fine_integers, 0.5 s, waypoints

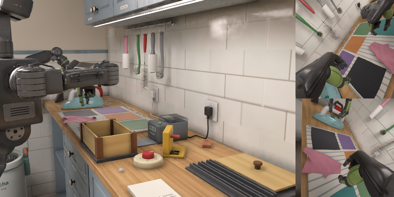R 451 179 125, 4 2 -100, 86 51 4, 20, tips 16 21 124, 15 69 125, 6 44 74, -10 40 66, -21 39 60. L 527 424 190, 4 -3 -100, -71 70 -4, 30, tips 15 -24 124, 21 -69 125, 4 -70 125, -12 -70 122, -28 -72 109. Base. Camera -303 -1184 406, 65 74 -17, 75 -66 -1
45121,17853,12456,15361,27149,562,2000,1556,2130,12432,1546,6900,12498,611,4361,7401,-978,3994,6644,-2120,3893,5971,52710,42375,19034,-12046,28743,-594,3043,1501,-2419,12404,2091,-6946,12520,417,-6979,12480,-1241,-6969,12179,-2777,-7205,10905,0,0,0

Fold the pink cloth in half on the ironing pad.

46380,17879,11155,14064,27949,571,779,1555,3139,12285,1604,5823,12297,619,4348,7242,-974,4087,6470,-2070,3895,5844,52708,42369,19037,-12050,28743,-593,3052,1519,-2375,12388,2088,-6953,12518,415,-6971,12483,-1246,-7048,12185,-2789,-7211,10904,-5,12,2
